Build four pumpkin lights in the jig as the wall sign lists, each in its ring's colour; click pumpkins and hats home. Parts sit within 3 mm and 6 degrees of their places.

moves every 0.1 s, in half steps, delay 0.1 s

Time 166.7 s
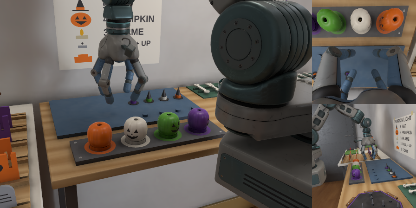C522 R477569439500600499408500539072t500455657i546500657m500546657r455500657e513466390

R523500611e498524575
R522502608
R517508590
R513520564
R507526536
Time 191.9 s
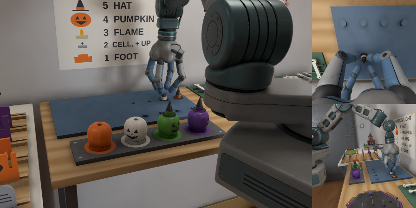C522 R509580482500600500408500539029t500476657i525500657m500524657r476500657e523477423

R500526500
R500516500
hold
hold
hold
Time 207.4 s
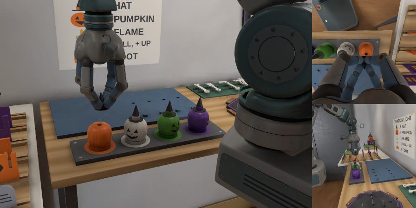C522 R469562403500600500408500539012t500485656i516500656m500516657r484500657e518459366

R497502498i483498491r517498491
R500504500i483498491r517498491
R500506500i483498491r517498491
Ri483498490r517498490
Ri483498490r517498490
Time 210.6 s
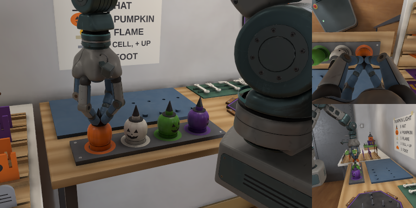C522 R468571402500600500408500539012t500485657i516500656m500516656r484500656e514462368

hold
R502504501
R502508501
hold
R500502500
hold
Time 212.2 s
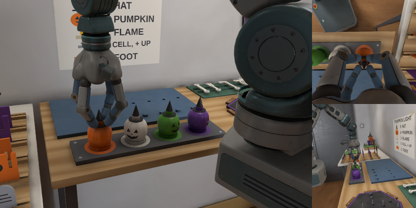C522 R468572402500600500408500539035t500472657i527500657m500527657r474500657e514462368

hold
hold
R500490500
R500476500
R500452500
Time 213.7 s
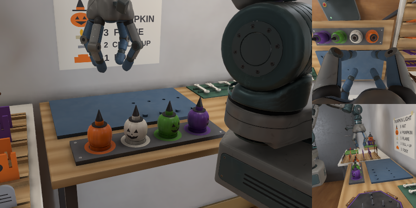C522 R473544420500600500408500539060t500460657i539500657m500539657r461500657e521457370

hold
hold
hold
hold
hold
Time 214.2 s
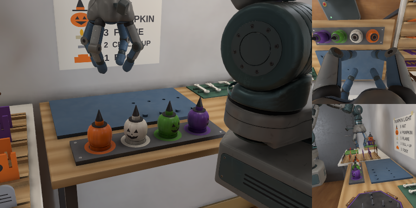C522 R474544421500600500408500539060t500460657i539500657m500539657r461500657e521457371

hold
hold
hold
hold
hold
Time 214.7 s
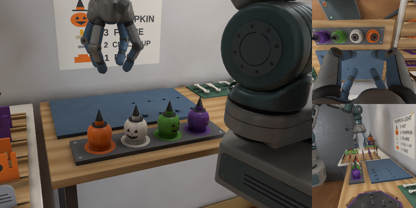C522 R474544421500600500408500539060t500460657i539500657m500539657r461500657e521457371

done
